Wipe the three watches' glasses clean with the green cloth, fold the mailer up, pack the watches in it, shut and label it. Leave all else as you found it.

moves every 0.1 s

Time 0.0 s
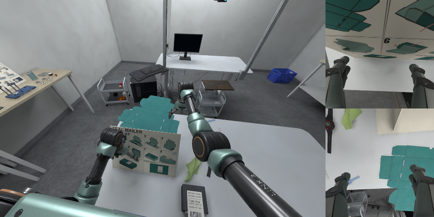C543 R531640374500600500401500517126t500425646i512574647m488574647e541589295 L444664316500600500599500483126t500575645i512426647m488426647e424632244 E509544

R501499498 L501499499
B495502499
B484508498
B470516496
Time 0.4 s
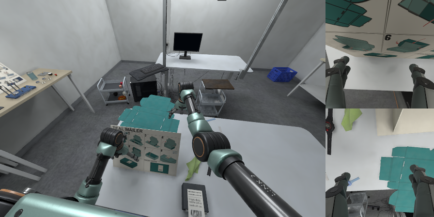C544 R531641373500600499401500517126t500425646i512574647m488574647e541589294 L444665315500600499599500483126t500575645i512426647m488426647e423632243 E509544

B458523495
B452526494
B453525495
B463520496
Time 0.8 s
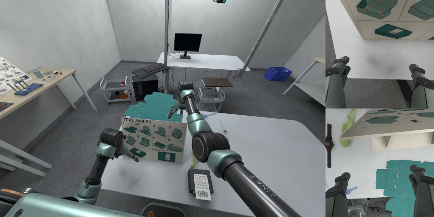C543 R531639374500600500401500517126t500425646i512574647m488574647e542589295 L445664316500600500599500483126t500575645i512426647m488426647e424632244 E509544

B478511497
hold
hold
hold
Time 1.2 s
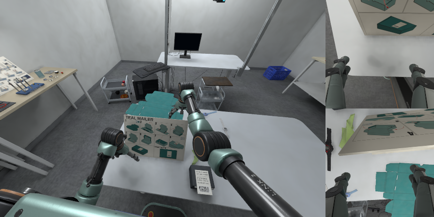C543 R532641374500600500401500517126t500425646i512574647m488574647e541588294 L445665316500600500599500483126t500575645i512426647m488426647e424632243 E509544

L499499499
hold
R497496495
hold
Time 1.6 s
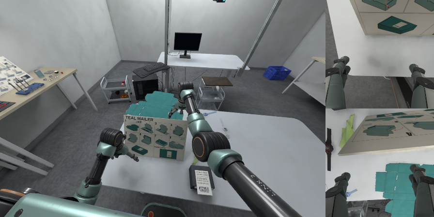C543 R531640374500600500401500517126t500425646i512574647m488574647e542589295 L445664316500600500599500483126t500575645i512426647m488426647e424632244 E509544

hold
hold
hold
R509509491501493502500t500503500i500497500m500497500
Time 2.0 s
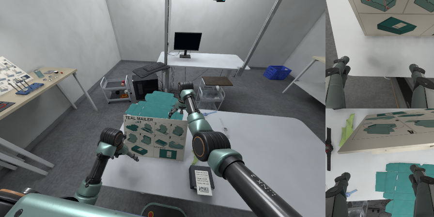C543 R531640374500600500401500516126t500425646i512574647m488574647e541588295 L444664316500600500599500483126t500575645i512426647m488426647e423632244 E509544

R518520483502485504500t500512500i500489500m500489500
R524528478502481504500i500488500m500488500
R525525479503481504500t500510499i500489499m500489499
R524525478503481504500t500507499i500490499m500490499
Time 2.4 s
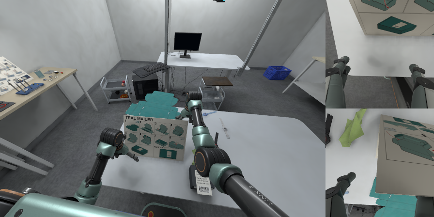C543 R540651366494600503401494490103t500439646i512559647m488559647e544603287 L444664316500600500599500483126t500575645i512426647m488426647e423632244 E509544

R523524476503481503500t500506500i500489500m500489500
R522523474503481502500t500506500i500488500m500488500
R523521473504480502500t500506500i500487500m500487500
R522519474504481501500t500508500i500488500m500488500
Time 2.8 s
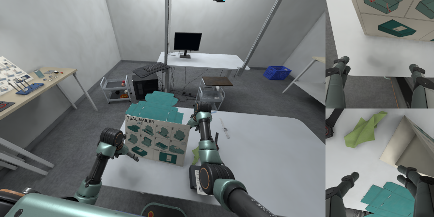C543 R549660356489599505407492463081t500446645i512545646m488545646e549615276 L444664316500600500599500483126t500575645i512426647m488426647e423632244 E509544

R522519472504481501500t500508500i500488500m500488500
R520517472504481500500t500509500i500488500m500488500
R519515471505481500500t500509500i500495500m500495500
R517513471505481500500t500509500i500495500m500495500
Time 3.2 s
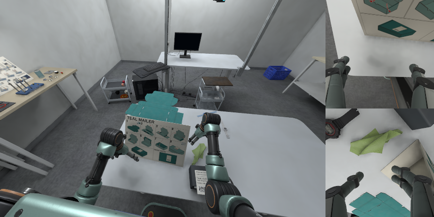C543 R557667345487599509421495439059t500457646i512534647m488534647e553624264 L444664316500600500599500483126t500575645i512426647m488426647e423632244 E509544

R517512471504481499500t500510500
R517511471504481499500t500503500i500496500m500496500
R515510472503482499500t500514498i500488498m500488498
R509506481502488499500t500505500i500499500m500499500
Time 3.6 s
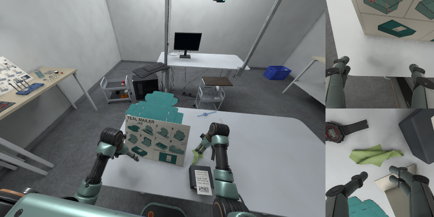C543 R563671335486599510437499422046t500465645i512528646m488528646e558629252 L444664317500600500599500483126t500575645i512426647m488426647e423632244 E509544

Rt500512498i500494499m500494499
Rt500498501i500505501m500505501
hold
hold
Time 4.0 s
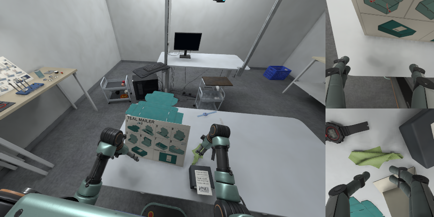C543 R563672333486599510440500420041t500470645i512528646m488528646e558630250 L444665317500600500599500483126t500575645i512426647m488426647e424632244 E509544

hold
R501499498 L500498498
R501498498i500501500m500501500 L500498498
hold
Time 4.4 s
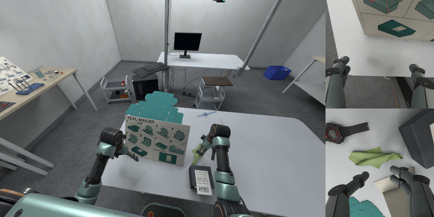C543 R563672333486599510440500420045t500468646i512530647m488530647e558630250 L444664316500600500599500483126t500575645i512426647m488426647e423632244 E509544

R500499499
hold
hold
R503510502
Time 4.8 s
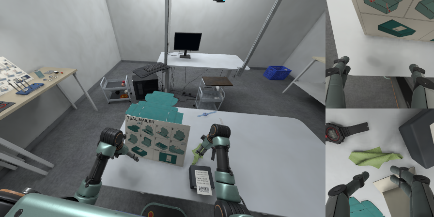C543 R564672333486599510440500420045t500468646i512531647m488531647e558630250 L444664316500600500599500483126t500575645i512426647m488426647e423632244 E509544

R506522504
R508528506
R507527506
R506526506
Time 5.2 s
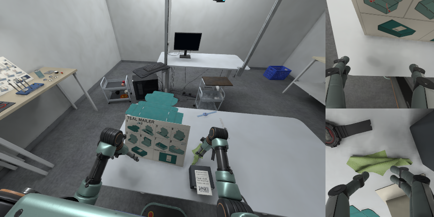C543 R566684335486599510440500420045t500468646i512531647m488531647e561630251 L444664316500600500599500483126t500575645i512426647m488426647e423632244 E509544

R504524505
R502518503 L500499498
R500514501
R499511501
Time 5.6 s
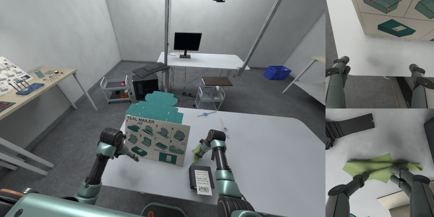C543 R567691337486599510440500420045t500468646i512531647m488531647e562629253 L444664316500600500599500483126t500575645i512426647m488426647e423632244 E509544

R498510501
R498505500
hold
hold
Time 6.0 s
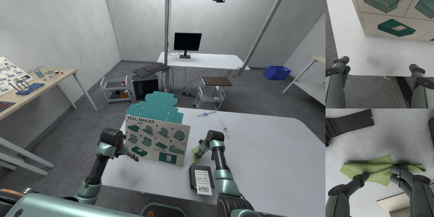C543 R567693338486599510440500420045t500468646i512530646m488531647e562629254 L444664316500600500599500483126t500575645i512426647m488426647e423632244 E509544

R500502499i500501501
Rt500505500i500497501m500496500
Ri500496501m500495500
Rt500506500m500495500
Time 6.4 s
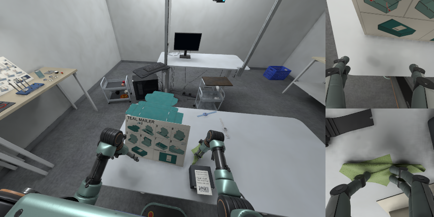C543 R567693338486599510440500420038t500472646i512528646m488527647e562629254 L444664316500600500599500483126t500575645i512426647m488426647e424632244 E509544

Rt500506500i500496501m500495500
Rt500506500i500496501m500495500
Rt500506500i500496501m500495500
Rt500506500i500496500m500495500
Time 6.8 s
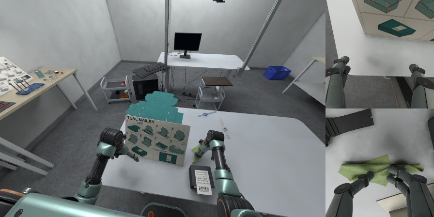C543 R567693338486599510440499420028t500478646i512525646m488522647e562629254 L444664316500600500599500483126t500575645i512426647m488426647e424632244 E509544

Rt500506500i500495500m500495500
Rt500506500m500495500
Rt500506500i500496501m500495500
Rt500506500i500497501m500495500
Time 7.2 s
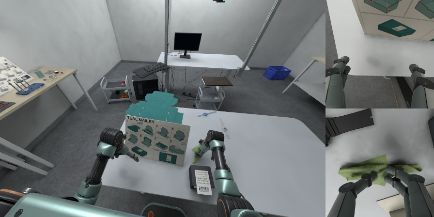C543 R567693338486599510440500420014t500486646i512520646m488516647e562629254 L444664316500600500599500483126t500575645i512426647m488426647e424632244 E509544

Rt500506500i500497501m500495500
Rt500506500i500496501m500495500
Rt500506500m500495500
Rt500506500i500496501m500494500
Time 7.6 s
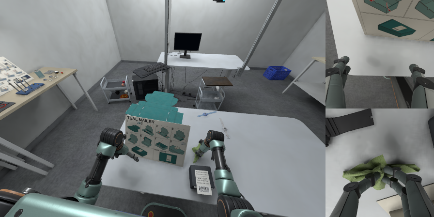C543 R567693338486599510440500420002t500493646i512516646m488510647e562629254 L444664316500600500599500483126t500575645i512426647m488426647e424632244 E509544

Rt500506500i500496501m500494500
Ri500496501m500494500
Rt500504499i500496501m500493499
Ri500496500m500491498
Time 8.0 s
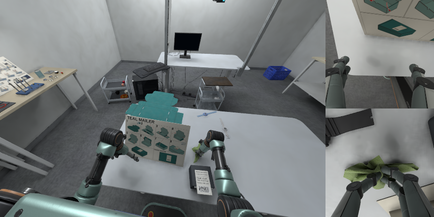C543 R567693338486599510440500420000t500495647i512512646m488509648e562629254 L444664316500600500599500483126t500575645i512426647m488426647e424632244 E509544

Ri500496500m500496498
Ri500496500m500496498
hold
Rt500509495i500497499m500491496
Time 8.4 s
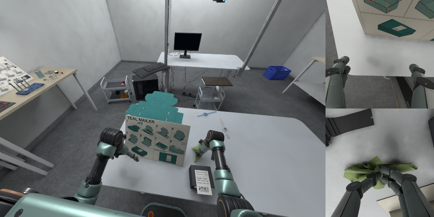C543 R567693338486599510440500420000t500495647i512509646m488508648e562629254 L444664316500600500599500483126t500575645i512426647m488426647e424632244 E509544

Rt500522487i500488494m500481491
Rt500532478i500479489m500472485
Rt500535474i500476487m500470482
Rt500534475
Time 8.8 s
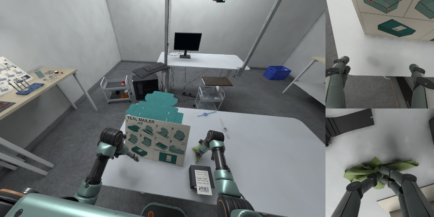C543 R567693338486599510440500420000t500497646i512508645m488507648e562629253 L444664316500600500599500483126t500575645i512426647m488426647e424632244 E509544

R500501499i500477488
hold
hold
R500500499
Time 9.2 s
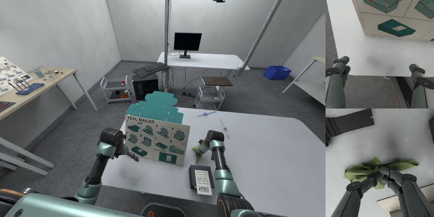C543 R567693338486599510440500420000t500497646i512508645m488507648e562629253 L444664316500600500599500483126t500575645i512426647m488426647e423632244 E509544

hold
hold
hold
hold
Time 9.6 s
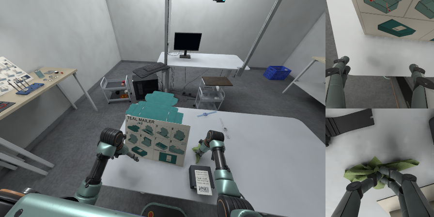C543 R566693338486599510440500420000t500497646i512508645m488507648e562629253 L444664316500600500599500483126t500575645i512426647m488426647e423632244 E509544

R500499499
hold
hold
hold
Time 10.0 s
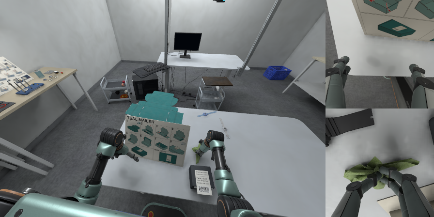C543 R566693338486599510440500420000t500497646i512507645m488507648e562629253 L444664316500600500599500483126t500575645i512426647m488426647e423632244 E509544

hold
R500499499
hold
R500497499
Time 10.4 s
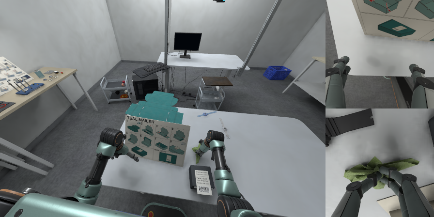C543 R566693337486599510440500420000t500497646i512507645m488507648e562629253 L444664316500600500599500483126t500575645i512426647m488426647e423632244 E509544

R500488499
R500476499
R500464499
R500455499
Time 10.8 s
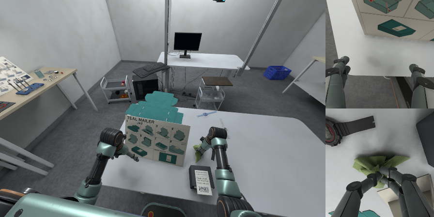C543 R566682337486599510440500420000t500497646i512507645m488507648e561629253 L444664316500600500599500483126t500575645i512426647m488426647e423632244 E509544

R500448499
R500447499
R500466499
R500486500
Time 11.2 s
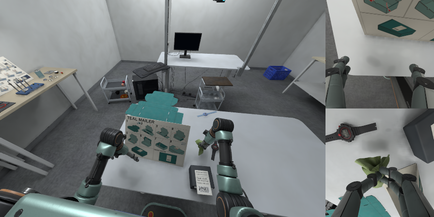C543 R567665337487599511440500420000t500497646i512507645m488507648e562628255 L444664316500600500599500483126t500575645i512426647m488426647e423632244 E509544

hold
hold
hold
hold
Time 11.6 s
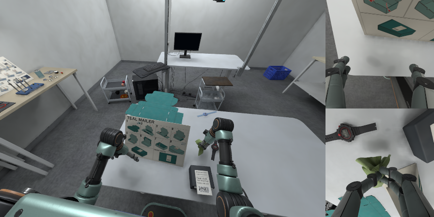C543 R566665337486599510440500420000t500497646i512507645m488507648e562628256 L444664316500600500599500483126t500575645i512426647m488426647e423632244 E509544

hold
hold
hold
hold
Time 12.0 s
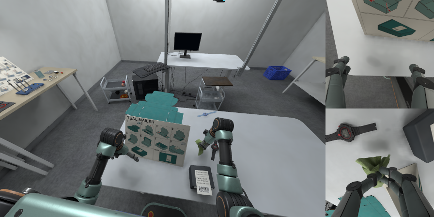C543 R566665337486599510440500420000t500497646i512507645m488507648e562628256 L444664316500600500599500483126t500575645i512426647m488426647e423632244 E509544

hold
hold
R506499505499508500500
R512498512498515500500
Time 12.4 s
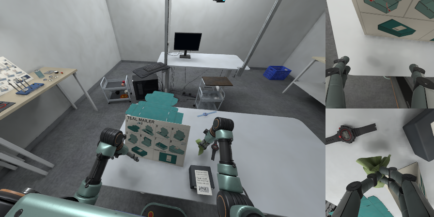C543 R568665339487599510435499424000t500497646i512507645m488507648e562628256 L444664316500600500599500483126t500575645i512426647m488426647e423632244 E509544

R515498516497519499500
R515499516497520498500
R515499516497520498500
R515498516498519499500
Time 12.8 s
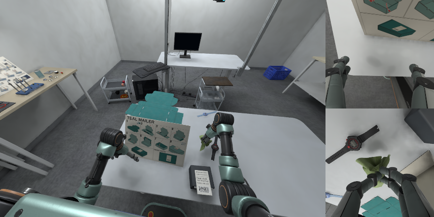C543 R574665346492599509417498445000t500497646i512507645m488507648e566624263 L444664316500600500599500483126t500575645i512426647m488426647e423632244 E509544

R515498515498519499500
R515498515497519499500
R515498516497519498500
R514498516497519498500
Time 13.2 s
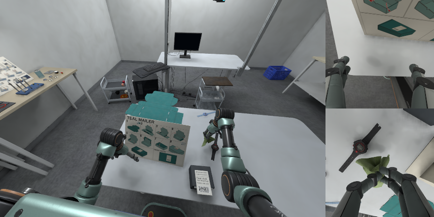C543 R580665353495600506405497470000t500497646i512507645m488507648e569619270 L444664316500600500599500483126t500575645i512426647m488426647e423632244 E509544

R514498516497520499500
R514498515498519499500
R515498516498519498500
R515498515497519498500
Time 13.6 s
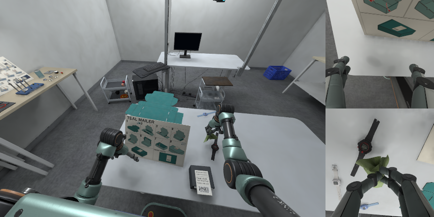C543 R586664359499600503400499496000t500497646i512507645m488507648e572612278 L444664316500600500599500483126t500575645i512426647m488426647e423632244 E509544

R515497516497519499500
R514498515498518499500
R509498509499512499500
hold
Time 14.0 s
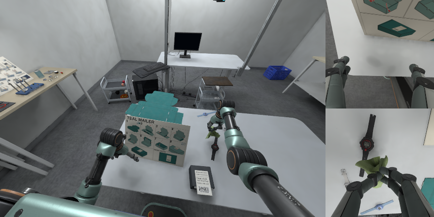C543 R591664364500600500402500517000t500497646i512507645m488507648e574603286 L444664316500600500599500483126t500575645i512426647m488426647e423632243 E509544

R500499499
hold
hold
hold
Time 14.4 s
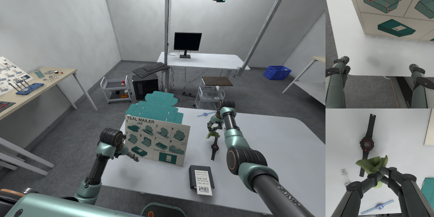C543 R591664364500600500401500517000t500497646i512507645m488507648e574603286 L444664316500600500599500483126t500575645i512426647m488426647e423632244 E509544

hold
hold
hold
hold
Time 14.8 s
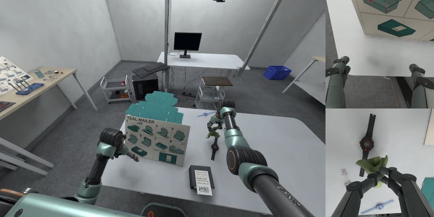C543 R591664364500600500401500517000t500497646i512507645m488507648e574603286 L444664316500600500599500483126t500575645i512426647m488426647e423632244 E509544

hold
hold
hold
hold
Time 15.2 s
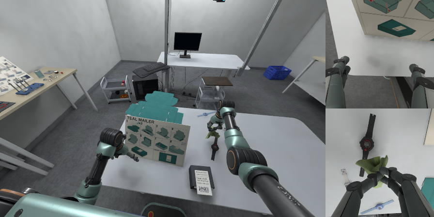C543 R591664364500600500401500517000t500497646i512507645m488507648e574603286 L444664316500600500599500483126t500575645i512426647m488426647e423632244 E509544

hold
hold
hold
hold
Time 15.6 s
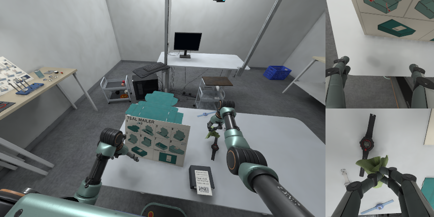C543 R591664364500600500401500517000t500497646i512507645m488507648e574603286 L444664316500600500599500483126t500575645i512426647m488426647e423632244 E509544

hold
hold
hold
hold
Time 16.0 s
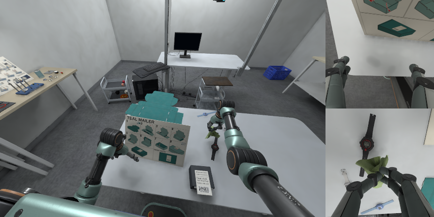C543 R591664364500600500401500517000t500497646i512507645m488507648e574603286 L444664316500600500599500483126t500575645i512426647m488426647e423632244 E509544

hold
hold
R508509486501500507500
R516520473502500514500
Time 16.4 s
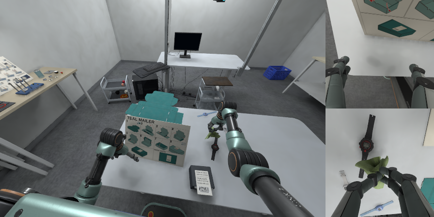C543 R593667361494600501402494517000t500497646i512507645m488507648e576604285 L444664316500600500599500483126t500575645i512426647m488426647e424632243 E509544

R523527464503500518500
R522526465503500518500
R518526469503500516500
R512526475502500514500
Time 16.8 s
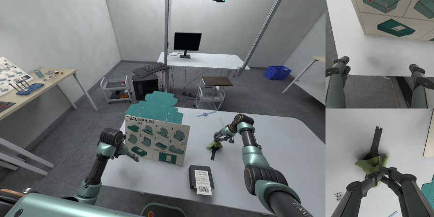C543 R600678349471596505406471516000t500497646i512507645m488507648e587611273 L444664316500600500599500483126t500575645i512426647m488426647e423632244 E509544

R504527485
R496525495501500503500
R493520499
R494514499
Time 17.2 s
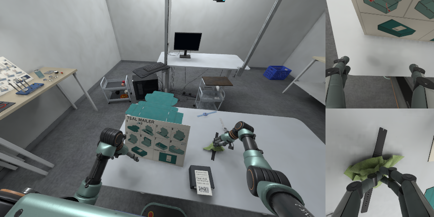C543 R599687346466594506408465516000t500497646i512507645m488507648e589611272 L444664316500600500599500483126t500575645i512426647m488426647e423632244 E509544

R495506501
R495502501
R497499498
R499499495
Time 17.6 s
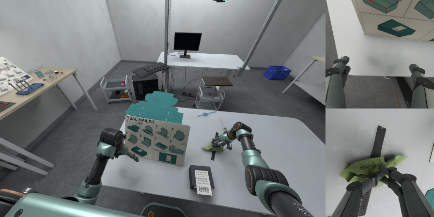C543 R598689346466594506407466516000t500497646i512507645m488507648e588611272 L444664316500600500599500483126t500575645i512426647m488426647e423632244 E509544

R502499494
R505499495
R506499498
R505499502
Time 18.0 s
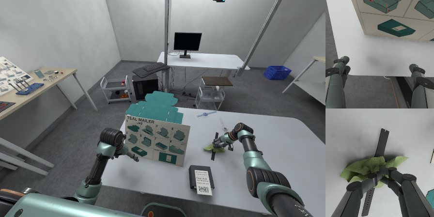C543 R600689345466594506407466516000t500497646i512507645m488507648e589612271 L444664316500600500599500483126t500575645i512426647m488426647e423632244 E509544

R502498505
R499498506
R495499505
R492499502
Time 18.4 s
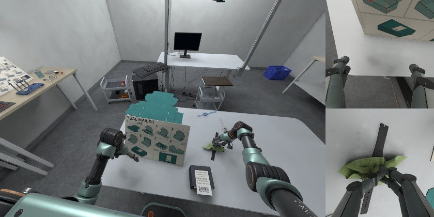C543 R599689348466594506407466516000t500497646i512507645m488507648e589609274 L444664316500600500599500483126t500575645i512426647m488426647e423632244 E509544

R492499497
R495499493
R499499491
R503499491
